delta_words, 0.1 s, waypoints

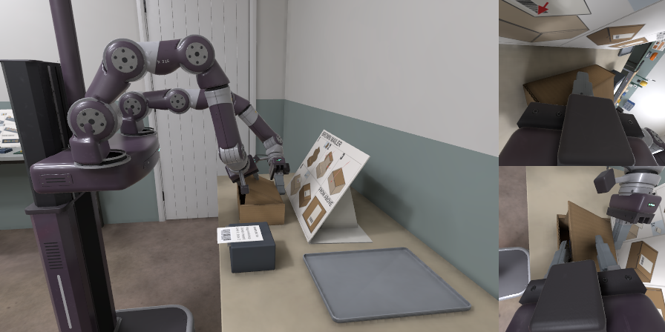R -4 342 954, 21 64 74, 90 -42 11, 50. L 117 398 979, 9 67 -74, 9 -74 -67, 0. Base. Camera 459, 0 29 96, 100 0 0

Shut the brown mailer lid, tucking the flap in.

R left 7 down 9 near 1 tipnear 1 tipleft 5 open 8 L right 0 B499501500
